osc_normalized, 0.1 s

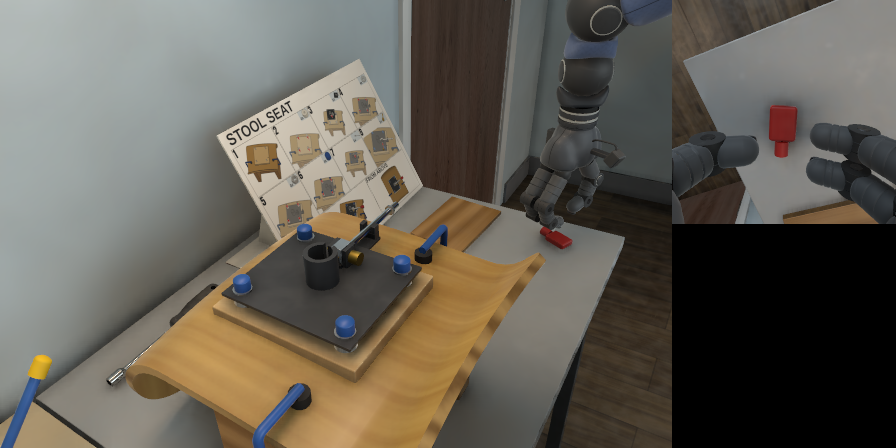R 0 -832 56, 0 0 -100, 96 27 0, 38, tips 0 -31 159, 15 29 160, -15 29 160. Base. Camera 601 -107 625, -21 -81 -54, -95 29 -7

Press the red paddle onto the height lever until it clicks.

[0.000, 0.000, 0.000, 0.000, 0.000, 0.000, 0.51, 0.000, 0.000, 0.000, 0.000, 0.000, 0.000, 0.000, 0.000, 0.000, 0.000, 0.000, 0.000]
